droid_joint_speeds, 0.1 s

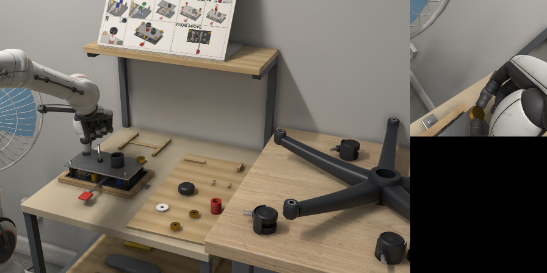R joints -7 2 118 26 30 -56, 604 143 59, 5 3 -100, 87 49 5, 9, tips 24 44 155, 26 85 158, 9 63 99, -14 59 88, -31 57 79. Torso joints 342. Base. Camera -494 -786 785, 81 39 -44, 43 -90 1

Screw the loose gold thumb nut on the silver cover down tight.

[0.00, 0.00, 0.00, 0.00, 0.00, 0.00, 0.91, -0.004, -0.034, 0.001, -0.004, 0.032, 0.001, 0.000, 0.000, 0.000, 0.000, 0.000, 0.000, 0.000, 0.000, 0.000, 0.000, 0.000, 0.000, 0.00]
